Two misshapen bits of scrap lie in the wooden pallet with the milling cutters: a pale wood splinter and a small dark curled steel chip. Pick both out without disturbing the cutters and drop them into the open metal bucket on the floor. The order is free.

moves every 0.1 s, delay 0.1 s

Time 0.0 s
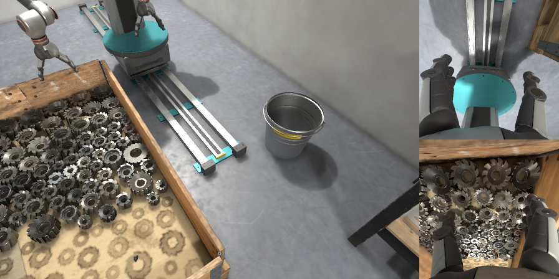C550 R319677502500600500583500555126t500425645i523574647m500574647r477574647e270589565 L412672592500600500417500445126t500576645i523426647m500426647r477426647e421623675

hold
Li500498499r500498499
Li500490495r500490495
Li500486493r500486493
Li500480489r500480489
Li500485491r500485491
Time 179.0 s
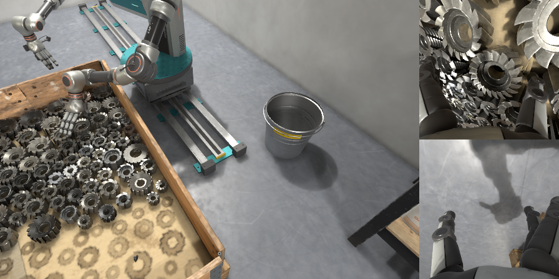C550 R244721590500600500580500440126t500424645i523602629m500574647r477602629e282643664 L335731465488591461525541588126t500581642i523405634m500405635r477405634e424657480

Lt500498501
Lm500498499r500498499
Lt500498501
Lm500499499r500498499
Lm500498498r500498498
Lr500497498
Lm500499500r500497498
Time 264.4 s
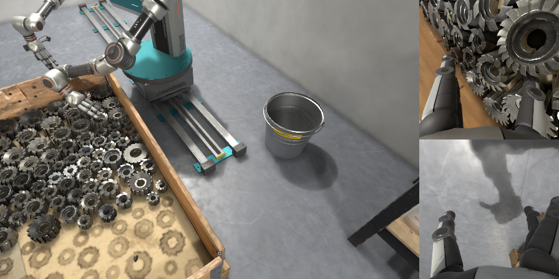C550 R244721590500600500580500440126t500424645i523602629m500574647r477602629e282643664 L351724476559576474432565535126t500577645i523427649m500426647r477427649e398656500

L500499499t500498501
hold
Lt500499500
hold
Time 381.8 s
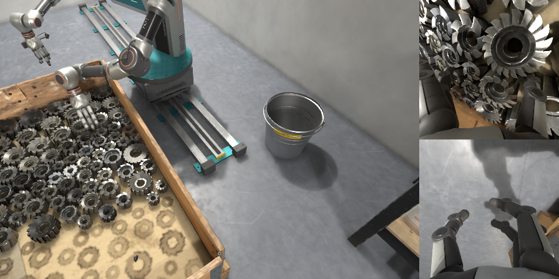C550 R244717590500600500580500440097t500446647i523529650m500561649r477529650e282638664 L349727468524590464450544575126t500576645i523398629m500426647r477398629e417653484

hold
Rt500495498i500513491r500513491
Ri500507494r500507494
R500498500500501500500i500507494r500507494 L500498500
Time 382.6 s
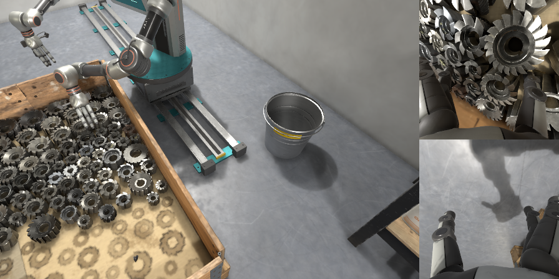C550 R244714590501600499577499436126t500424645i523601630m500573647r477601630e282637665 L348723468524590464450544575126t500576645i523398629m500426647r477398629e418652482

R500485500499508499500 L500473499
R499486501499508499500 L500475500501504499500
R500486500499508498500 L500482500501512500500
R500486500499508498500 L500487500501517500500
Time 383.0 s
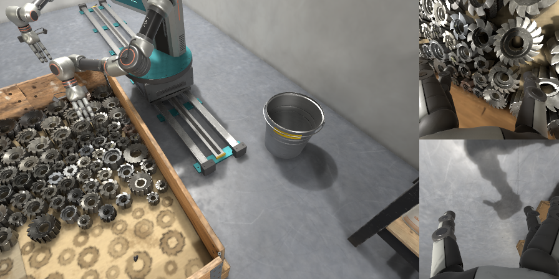C550 R244708590502600497568497427126t500424645i523602629m500573647r477602629e281634667 L348712468522590463454543577126t500576645i523398629m500426647r477398629e420648477

R500485500499508499500 L501489500501518500500
R500485500499508499500 L501490499501518500500
R500486500499508499500 L501490498501518500500e513489486
R500486500499508499500 L501489499502518500500e513488486
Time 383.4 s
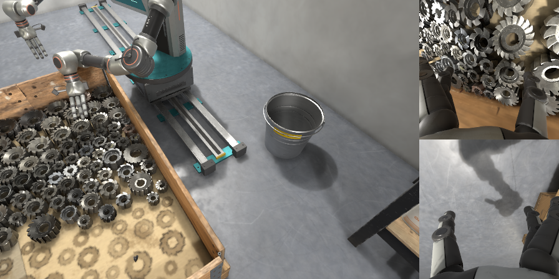C550 R244701590503600495559494419126t500424645i523602629m500573647r477602629e280630669 L348708468511591459477542588126t500576645i523398629m500426647r477398629e426645472

R501485499499508499500 L502489499502517500500e514489487
R501485499499508499500 L501489498501517500500e514489488
R502486498499508499500 L501490498501518500500e514489488
R502486498498507499500 L501489497501518500500e514488488
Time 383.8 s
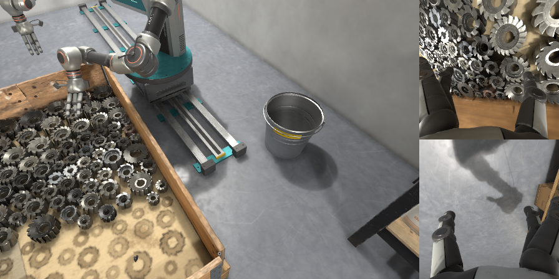C550 R245694590504600493548492413126t500424645i523602629m500573647r477602629e280627671 L349703467500591460502540591126t500576645i523398629m500426647r477398629e431640466

R503487498498507499500 L502490496502518500500
R504487497499508499500 L501490496502518500500
R504487496499508499500 L501490497501518500500
R504487496499508499500 L502489497501518500500
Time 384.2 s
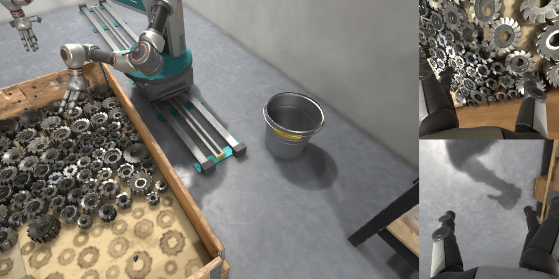C550 R246689588504599491539490408126t500424645i523602629m500573647r477602629e280626672 L349699466490592463524539589126t500576645i523398629m500426647r477398629e436636463

R505487495499508500500 L502489496502518500500
R506488494498508500500 L501490496502517499500
R506489494498508499500 L501490495501517499500e511484491
R507490494499508499500 L502490495501518500500e513483491
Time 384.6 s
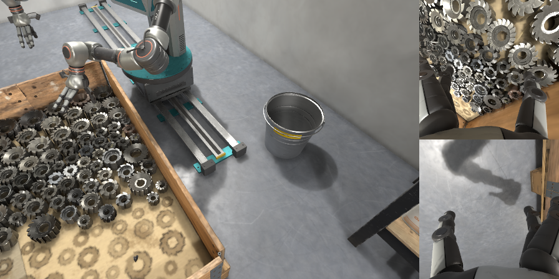C550 R249683586503599488525487404126t500424645i523602629m500573647r477602629e280625672 L350693464480593469551537578126t500576645i523398629m500426647r477398629e443629458

R507489493499508500500 L501490495501518500500
R507490493498508500500 L502490495501518499500
R508491492498508499500e502506498 L501490495501518499500
R509491492499508499500e501507497 L501490495501518499500
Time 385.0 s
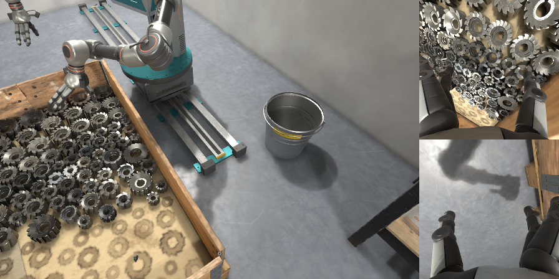C550 R251679583502599486515485402126t500424645i523602629m500573647r477602629e280625672 L350690462474593476569536564126t500576645i523398629m500426647r477398629e447624456

R509492492499507500500 L502490494501518499500
R509493491498507500500 L502491494501518499500
R509493491498508500500 L501490493501518500500
R509494491499508500500 L501491493501517499500
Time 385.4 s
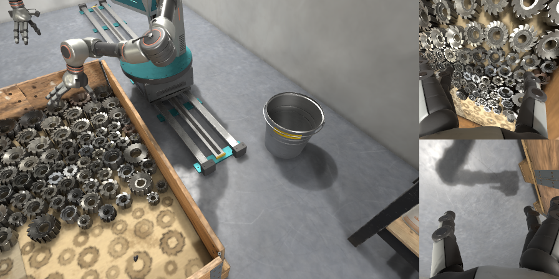C550 R256675579500598483501483402126t500424645i523602629m500573647r477602629e280628671 L351685460470594486586534539126t500576645i523398629m500426647r477398629e453617453

R510494491499508500500 L502491494501518499500
R509494491498508500500 L502491493501518499500
R510494491498508500500 L502490492500518499500e502485497
R510495490498508500500 L501491493500518499500e501485497
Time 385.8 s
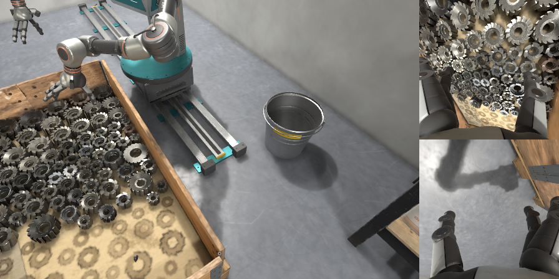C550 R259672575498598481491481402126t500424645i523602629m500573647r477602629e280630669 L351681457468595494593532518126t500576645i523398629m500426647r477398629e454613452

R510495490498508500500 L501491493500518499500e500486497
R509494491499508500500 L501491493500518499500
R509494491499507500500 L502491493500518498500
R510494491498507500500 L502492493500518498500
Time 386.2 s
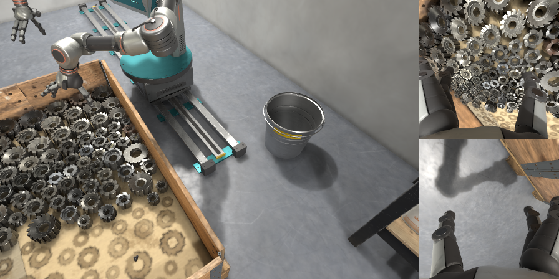C550 R264669571495598479477478405126t500424645i523602629m500573647r477602629e279634665 L352677454469595504594531488126t500576645i523398629m500426647r477398629e454606451

R510494491498508500500 L501492493500518499500
R510495491499508500500 L501491493500518499500
R510494490499508501500 L501491493500518499500
R509495491499507501500 L501492493499516499500
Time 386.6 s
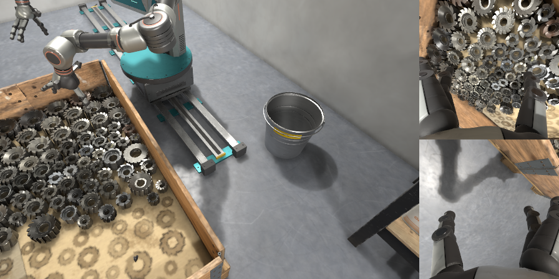C550 R268667567492597478466476409126t500424645i523602629m500573647r477602629e279637660 L353673451473596512588529463126t500576645i523398629m500426647r477398629e453603450

R508496493498506500500 L501493494499514499500
R506496494499505500500 L500494496500512499500
R505497495499504500500e498499495 L501496497500509499500
Re498495499 L501498498500505500500
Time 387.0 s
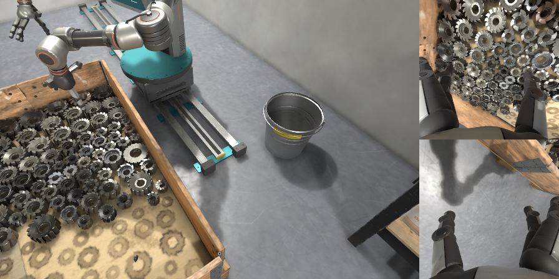C550 R271665563489597477458474413126t500424645i523602629m500573647r477602629e278639657 L353670449477596516579528445126t500576645i523398629m500426647r477398629e451602450

L500499499
R500500500
hold
hold
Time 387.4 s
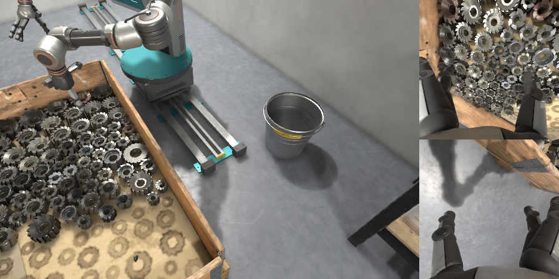C550 R272665563489597476457474414126t500424645i523602629m500573647r477602629e278638657 L353670449478596517577528443126t500576645i523398629m500426647r477398629e450601450

B502504496
B506515486
B510529473
B514542462
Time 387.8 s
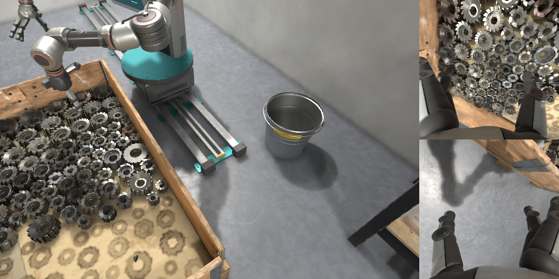C550 R274665564488596477454474415126t500424645i523602629m500573647r477602629e284638657 L351670446479596518575528440126t500576645i523398629m500426647r477398629e448601443

B515549455
B514549455
B511542461
B506531472
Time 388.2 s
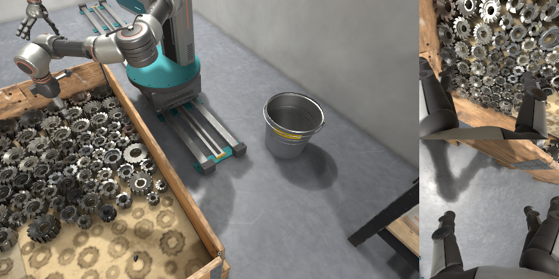C550 R284665564485597479443474422126t500424645i523602629m500573647r477602629e306638656 L344670437481596521566528430126t500576645i523398629m500426647r477398629e440601423

B502515486
hold
hold
hold
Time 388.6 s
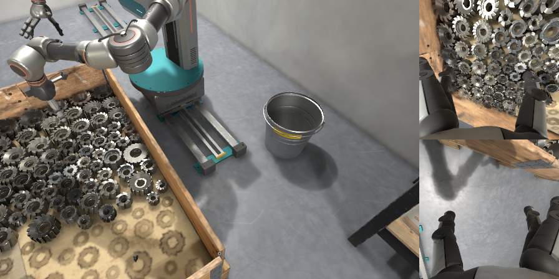C550 R286665565484596479441474424126t500424645i523602629m500573647r477602629e311638656 L343670437482596521564528429126t500576645i523398629m500426647r477398629e439601419

hold
hold
Ri500501499m500504498r500501499
Rm500516492
Ri500501499m500516492r500501499
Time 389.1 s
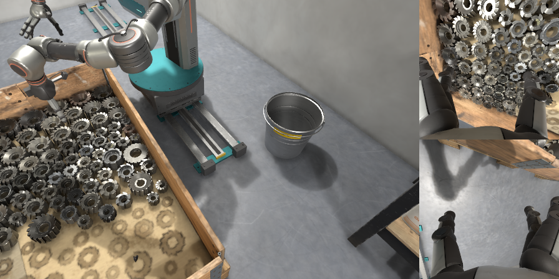C550 R286665565484597479441474424126t500424645i523603629m500575646r477603629e310638656 L343670437481596521564528429126t500576645i523398629m500426647r477398629e439601419

Rm500516491
Rm500515490
Rm500514489
hold
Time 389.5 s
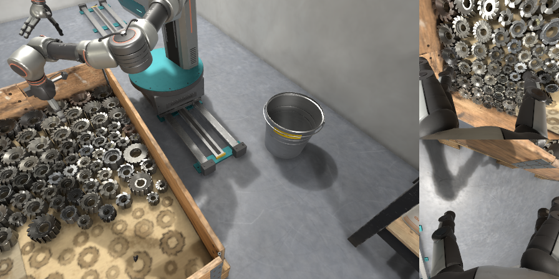C550 R286665565484597479441474424126t500424645i523603628m500599632r477603628e310638656 L343670437481596521564528429126t500576645i523398629m500426647r477398629e439601419

hold
Rm500505495
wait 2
Rm500505495 Li500499498m500487493r500499499
Lm500484491
Li500499499m500484491
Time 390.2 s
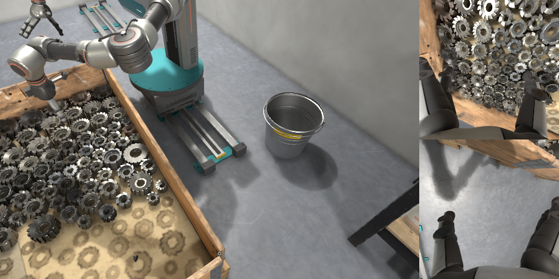C550 R286665565484597479441474424126t500424645i523603628m500602630r477603628e310638656 L343670437481596521564528429126t500576645i523398629m500420644r477397629e439601419

Rm500504496 Lm500485490
Lm500487490
Lm500489491
hold
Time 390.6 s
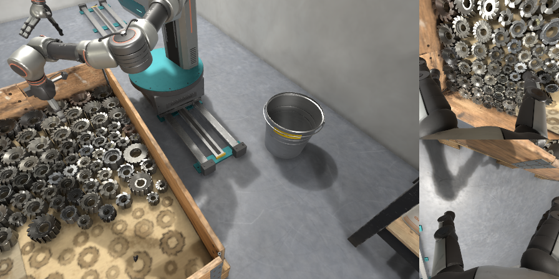C550 R286665565484597479441474424126t500424645i523603628m500603629r477603628e310638656 L343670437481596521564528429126t500576645i523396628m500402632r477397628e439601419

hold
Lm500498499
hold
hold
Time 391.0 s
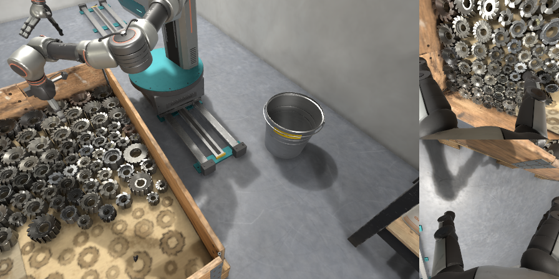C550 R286665565484597479441474424126t500424645i523603628m500603629r477603628e310638656 L343670437481596521564528429126t500576645i523397628m500396628r477397628e439601419

R502500493 L501500501500504500500
R505501486499501499500 L503501502500509500500
R507502478498502499500e491504483 L504502502500513500500
R509502472498502499500e489505478 L505502503500517500500
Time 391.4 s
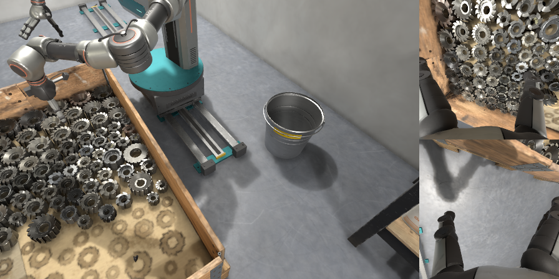C550 R288665559485596478440473425126t500424645i523603628m500603629r477603628e308640651 L344670437484596523555528421126t500576645i523397628m500396628r477397628e438602419

R511502470498503499500e492512471 L506502504500519500500
R511502469497503499500e492510472 L506502504500519501500
R511502470497502499500e491505474 L505502504500518501500
R510502470497502498500e494508472 L505502504499518500500
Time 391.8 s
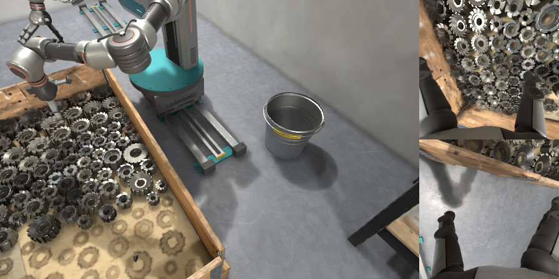C550 R292666546485596475436472428126t500424645i523603628m500603629r477603628e304644639 L347671439490596527530528409126t500576645i523397628m500396628r477397628e437602420

R510502470497502498500e496509471 L506502504500519500500
R510502470497503499500e493502474 L506502504500519500500
R510501470497503499500e494502473 L506502504500518500500
R510502470497502499500 L506502504500518500500
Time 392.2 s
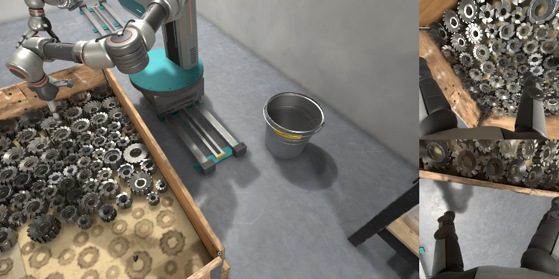C550 R297667532486595472433471432126t500424645i523603628m500603629r477603628e301647626 L349672441498596528503528404126t500576645i523397628m500396628r477397628e435602420

R511502469498502499500 L505502504500519500500
R511502469498502499500 L505502504500519500500
R510502470497502498500 L506502504500518500500
R510502470497503498500e499501475 L506501504500518501500
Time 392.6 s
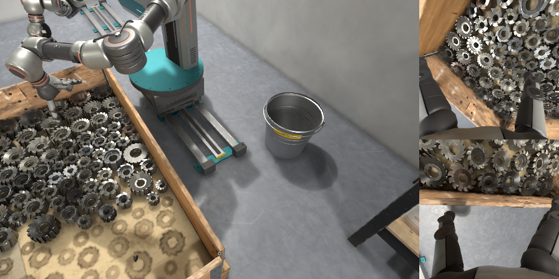C550 R301668520487595470430470435126t500424645i523603628m500603629r477603628e302650615 L352673442505596528478528406126t500576645i523397628m500397628r477397628e434603421

R511502470497503499500e496495477 L506501504500519501500
R510502470497502499500e499499476 L506502504500519500500
R510503470497502499500e504504474 L506502504500518500500
R511503470497503499500 L505502505500518500500
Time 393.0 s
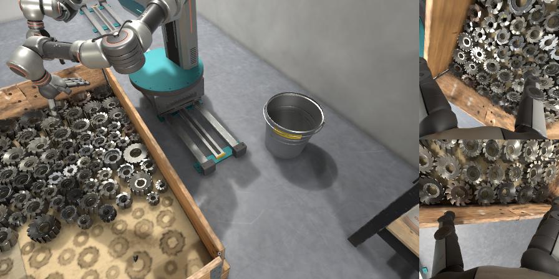C550 R306669505488594467427469439126t500424645i523603628m500603629r477603628e302651601 L355674444512596525449528418126t500576645i523397628m500397628r477397628e432603421

R511505471497503499500 L505502505500519500500
R511508472497502499500 L506502504500519500500e496496501
R511511472498502499500 L506502504500518500500
R511514473497502499500m500502498 L506502505500518500500
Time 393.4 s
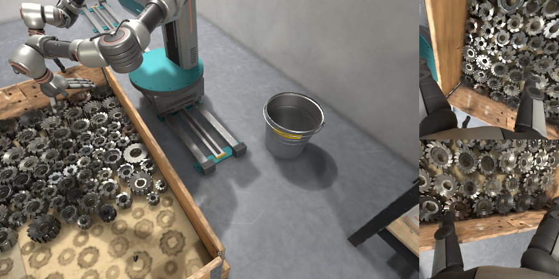C550 R311672492488593464424468443126t500424645i523603628m500603629r477603628e306654590 L358674446519596521428528436126t500576645i523397628m500397628r477397628e430603422

R511518476497502499500 L506502504501519500500
R511521479497503499500 L506502504501519500500
R510524483497503499500 L506502505500518500500
R510527486497502499500 L505502505500518500500
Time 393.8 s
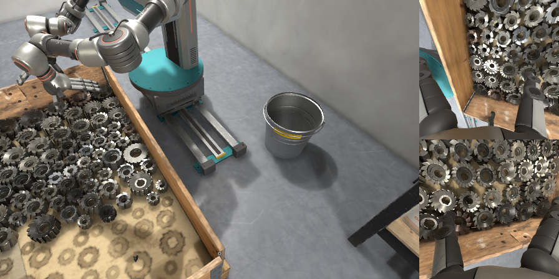C550 R315682482489591461421468448126t500424645i523603628m500603629r477603628e312658584 L360675448524596515413528460126t500576645i523397628m500397628r477397628e429603422

R508528488497502499500e518515498 L505502505500519500500
R507530490498503498500 L506502505500519500500
R506531493498503498500 L507502504501518500500
R504531495497502499500 L506502504501518500500
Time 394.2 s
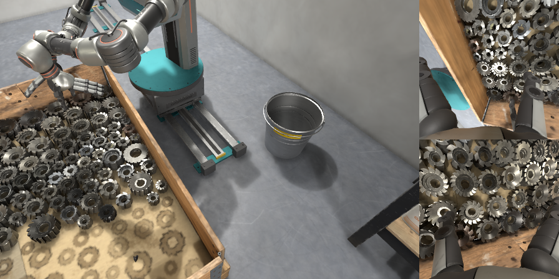C550 R318693478489591459419469451126t500424645i523603628m500603629r477603628e318663583 L363676450527596509405528483126t500576645i523397628m500397628r477397628e429603423

R503531496497502499500 L506502505500518500500e499497500
R503531496497503499500 L506502505500518500500
R502528498 L506501504500516500500
R501524499498502500500 L505501503501514500500
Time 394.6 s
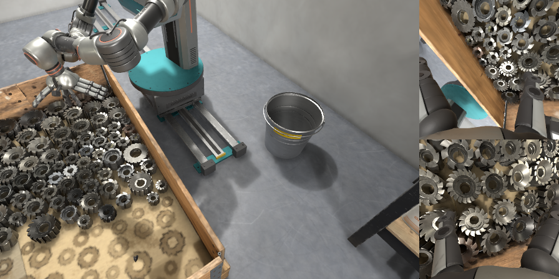C550 R320708476489589456416468456126t500424645i523603628m500603628r477603628e324668586 L366677452528596501405528513126t500576645i523397628m500397628r477397628e429603423

R500518500 L503501502500510500500
R500512500499501499500 L502501502500507500500
R500506500
hold
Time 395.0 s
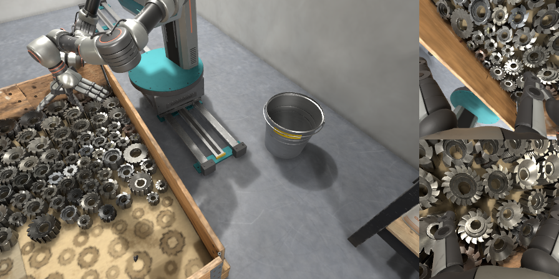C550 R320714476489589455415468458126t500424645i523603628m500603628r477603628e327670587 L367677453528596498407527524126t500576645i523397628m500397628r477397628e429603423

R500500500 L500500500500500500500
hold
Re495497501
Re481488501
Re469478500
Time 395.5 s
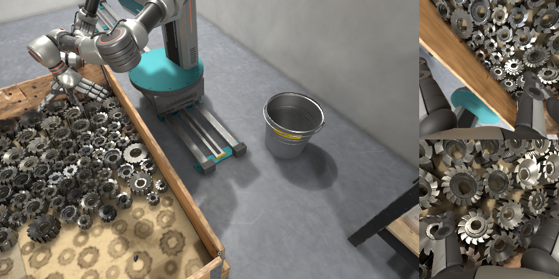C550 R320714476489588455415468458126t500424645i523603628m500603628r477603628e326669587 L367677453528596498407527524126t500576645i523397628m500397628r477397628e429603423

Re465471498
R500500500e466469496
Re469468493
Re471466491
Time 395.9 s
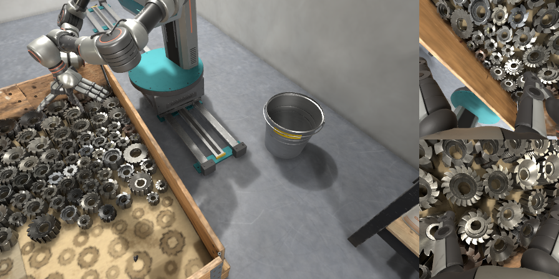C550 R320714476489588455415468458126t500424645i523603628m500603628r477603628e312658586 L367677453528596498407527524126t500576645i523397628m500397628r477397628e429603423

Re474464489
Re478464488
Re481464486
Re485466485
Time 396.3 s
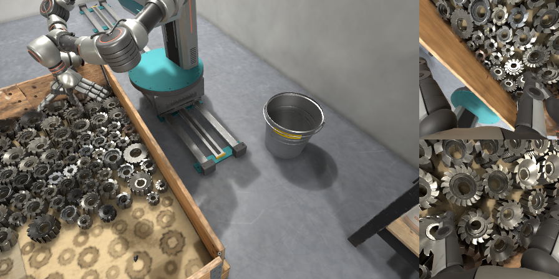C550 R320714476489588454415468458126t500424645i523603628m500603628r477603628e301643581 L367677453528596498407527524126t500576645i523397628m500397628r477397628e429603423

R500500500500500500500e491478490
hold
R500500500
hold
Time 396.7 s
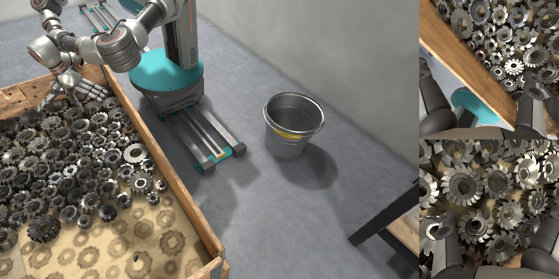C550 R320714476489588454415468458126t500424645i523603628m500603628r477603628e297634577 L367677453528596498407527524126t500576645i523397628m500397628r477397628e429603423

hold
R500504497501501499500
R500509495502503499500
R500514496502502500500
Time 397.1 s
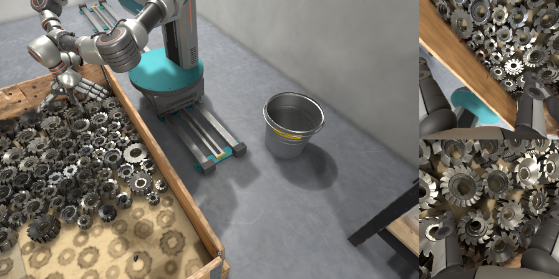C550 R320716475489589456414469459126t500424645i523603628m500603628r477603628e298635575 L367677453528596498407527524126t500576645i523397628m500397628r477397628e429603423

R499517499
R500518500
R500518500
R500517500
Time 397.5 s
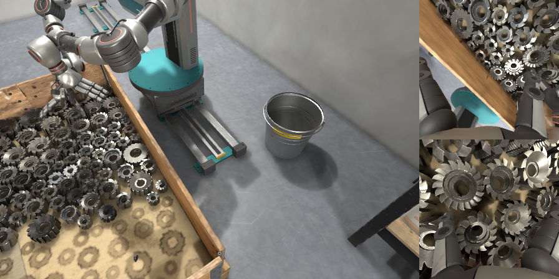C550 R320724474489589457414469459126t500424645i523603628m500603628r477603628e301639574 L367677453528596498407527524126t500576645i523397628m500397628r477397628e429603423

R500516500
R501514500e505505498
R500511500
R499507500
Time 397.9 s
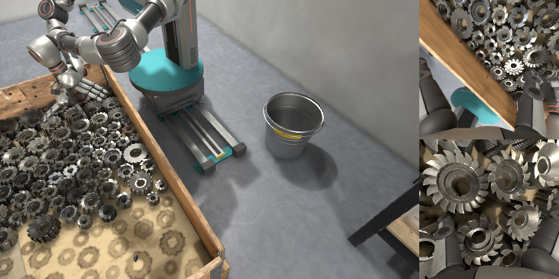C550 R320729474488589457414469459126t500424645i523603628m500603628r477603628e303641573 L367677453528596498407527524126t500576645i523397628m500397628r477397628e429603423

R500505500
R500503500
R500502500
hold
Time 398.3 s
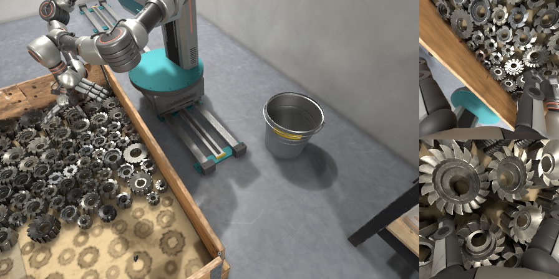C550 R319731474488589457414469459126t500424645i523603628m500603628r477603628e304643573 L367677453528596498407527524126t500576645i523397628m500397628r477397628e429603423

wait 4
R500501500
R500502500
hold
hold
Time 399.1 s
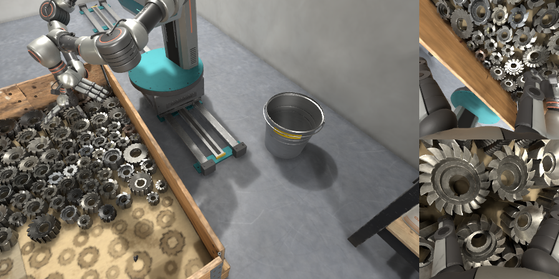C550 R319732474488589457414469459126t500424645i523603628m500603628r477603628e304643573 L367677453528596498407527524126t500576645i523397628m500397628r477397628e429603423

hold
hold
R500501500
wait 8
R500501500
hold
